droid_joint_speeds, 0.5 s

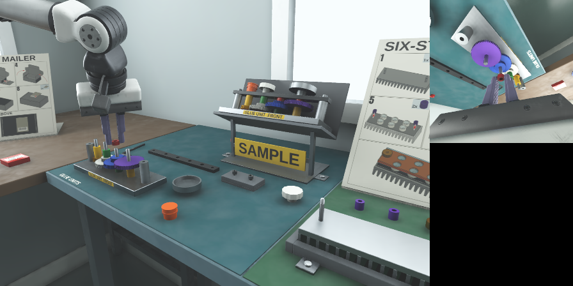R joints -69 108 94 141 101 86 54, 597 58 92, 23 30 -93, -79 62 0, 14. Torso joints 631. Base. Camera 166 -443 269, 82 49 -30, 50 -87 -4

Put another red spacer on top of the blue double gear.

[0.00, -0.01, 0.04, 0.01, 0.04, -0.01, -0.01, 1.00, 0.000, 0.000, 0.000, 0.000]
